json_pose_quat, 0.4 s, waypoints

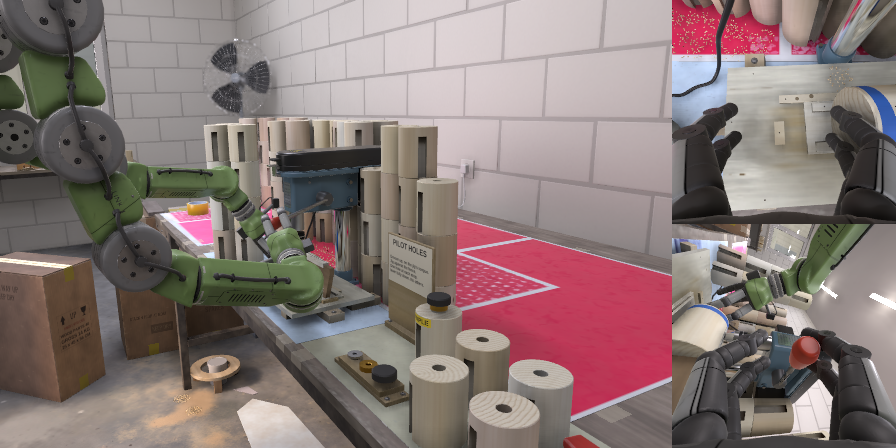R 546 -37 202, 47 86 22, -39 -2 92, 36, tips 18 -25 146, 18 27 147, -18 30 147, -18 -25 147. L 690 153 75, 54 -18 -82, -32 -95 0, 104, tips 18 60 146, 18 -60 147, -18 -60 146, -18 61 147. Base. Camera -152 -965 466, 67 71 -22, 72 -69 -2
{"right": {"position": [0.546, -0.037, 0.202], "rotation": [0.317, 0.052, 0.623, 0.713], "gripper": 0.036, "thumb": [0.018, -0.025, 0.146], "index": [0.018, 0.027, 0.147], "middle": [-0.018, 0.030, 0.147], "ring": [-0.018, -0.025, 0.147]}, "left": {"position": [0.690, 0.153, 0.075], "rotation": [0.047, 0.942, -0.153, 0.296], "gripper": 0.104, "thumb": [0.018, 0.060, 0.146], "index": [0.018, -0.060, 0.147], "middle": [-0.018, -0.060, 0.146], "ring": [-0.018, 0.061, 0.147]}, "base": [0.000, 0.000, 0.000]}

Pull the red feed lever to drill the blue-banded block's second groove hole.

{"right": {"position": [0.539, -0.030, 0.242], "rotation": [0.223, 0.161, 0.637, 0.720], "gripper": 0.027, "thumb": [0.018, -0.024, 0.146], "index": [0.018, 0.020, 0.145], "middle": [-0.018, 0.005, 0.140], "ring": [-0.018, -0.025, 0.146]}, "left": {"position": [0.681, 0.203, 0.105], "rotation": [0.051, 0.942, -0.150, 0.297], "index": [0.018, -0.061, 0.147], "middle": [-0.018, -0.061, 0.147], "ring": [-0.018, 0.061, 0.146]}}
